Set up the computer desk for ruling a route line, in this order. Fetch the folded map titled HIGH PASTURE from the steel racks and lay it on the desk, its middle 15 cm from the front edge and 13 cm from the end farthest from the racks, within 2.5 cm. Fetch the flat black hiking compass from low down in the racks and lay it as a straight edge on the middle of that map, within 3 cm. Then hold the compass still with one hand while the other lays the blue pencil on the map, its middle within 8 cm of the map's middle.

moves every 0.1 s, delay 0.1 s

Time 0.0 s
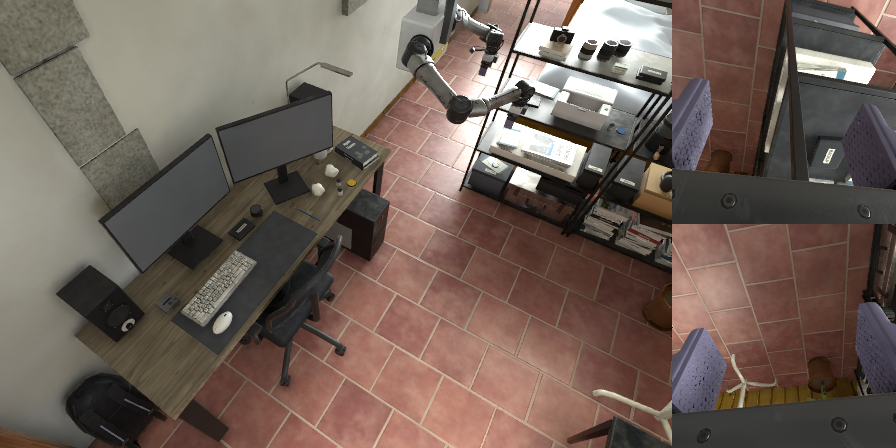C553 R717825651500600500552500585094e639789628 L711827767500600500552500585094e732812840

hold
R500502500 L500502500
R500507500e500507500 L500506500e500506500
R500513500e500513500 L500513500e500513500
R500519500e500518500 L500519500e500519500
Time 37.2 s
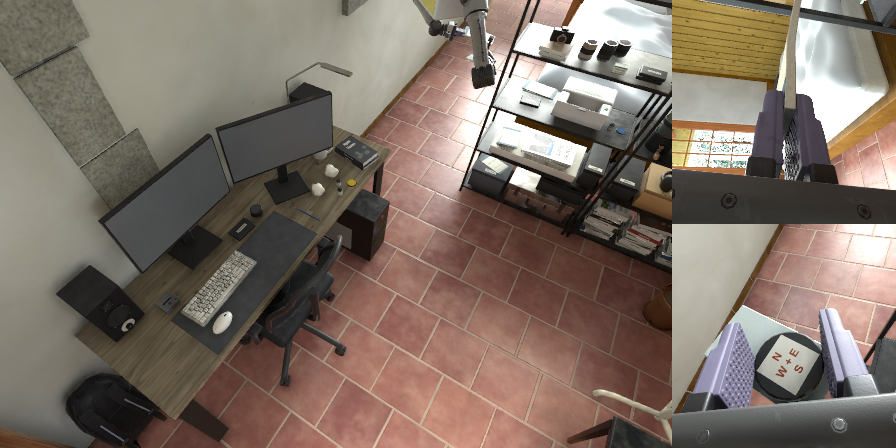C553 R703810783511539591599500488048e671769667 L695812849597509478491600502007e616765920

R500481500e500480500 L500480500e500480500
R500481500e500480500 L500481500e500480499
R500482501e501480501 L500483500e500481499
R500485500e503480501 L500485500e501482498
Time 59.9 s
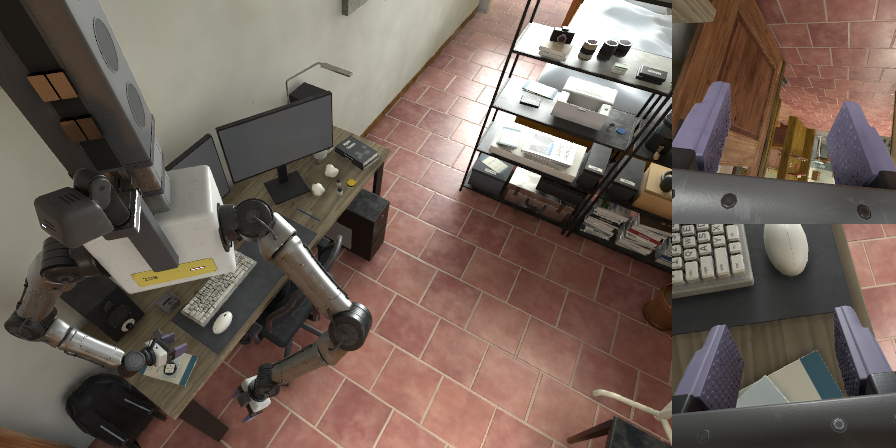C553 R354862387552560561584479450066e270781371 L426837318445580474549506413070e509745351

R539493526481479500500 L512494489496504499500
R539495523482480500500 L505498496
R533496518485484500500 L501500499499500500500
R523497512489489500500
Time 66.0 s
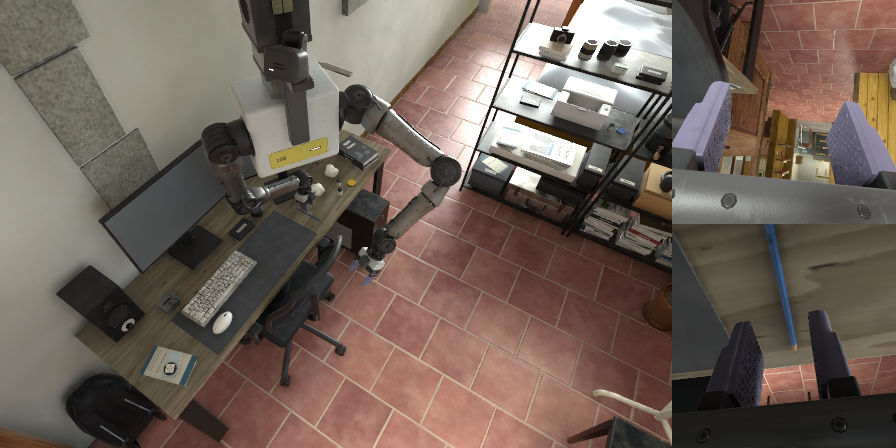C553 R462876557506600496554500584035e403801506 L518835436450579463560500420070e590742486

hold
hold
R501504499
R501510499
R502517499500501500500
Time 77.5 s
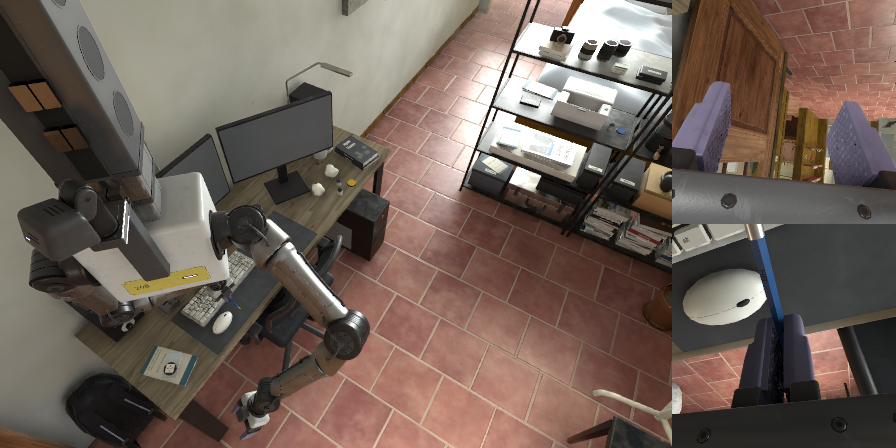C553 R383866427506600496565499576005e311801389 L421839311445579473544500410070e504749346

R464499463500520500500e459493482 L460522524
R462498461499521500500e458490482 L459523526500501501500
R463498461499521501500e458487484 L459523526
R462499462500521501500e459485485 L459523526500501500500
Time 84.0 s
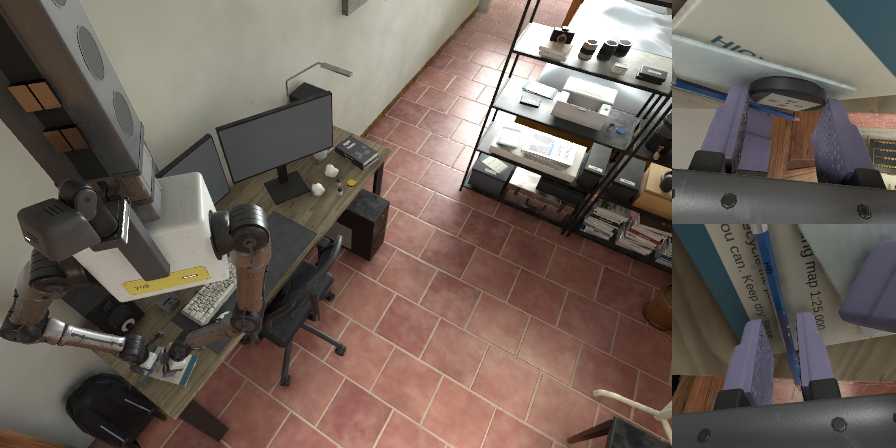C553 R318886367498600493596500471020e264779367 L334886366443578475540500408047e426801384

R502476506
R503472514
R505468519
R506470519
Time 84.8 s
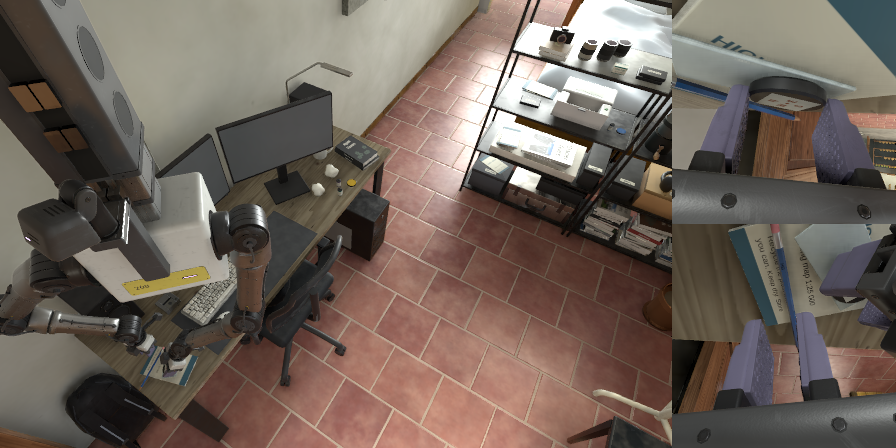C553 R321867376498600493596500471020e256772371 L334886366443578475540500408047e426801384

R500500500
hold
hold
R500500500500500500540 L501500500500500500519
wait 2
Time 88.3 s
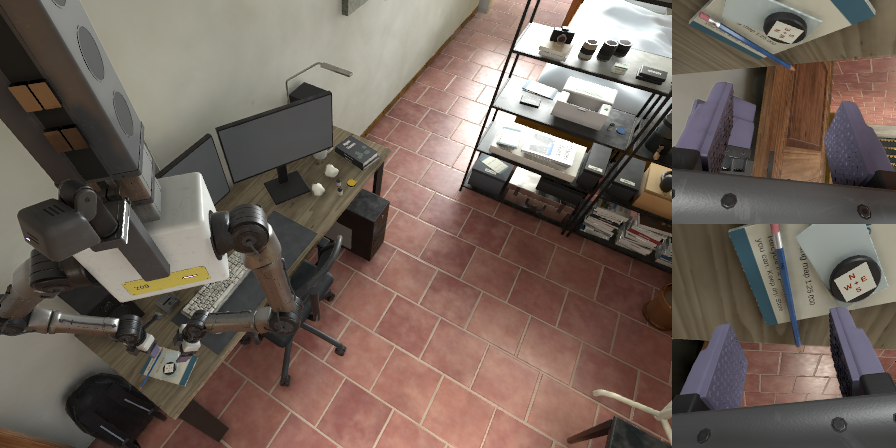C553 R321867376498600493596500471060e256772371 L353861373443578475540500408066e457800383

hold
hold
hold
hold
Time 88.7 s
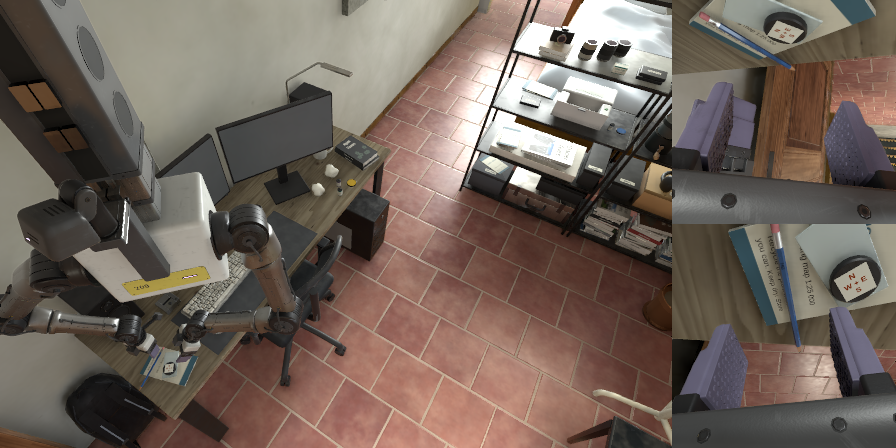C553 R321867376498600493596500471060e256772371 L353861373443578475540500408066e457800383

done
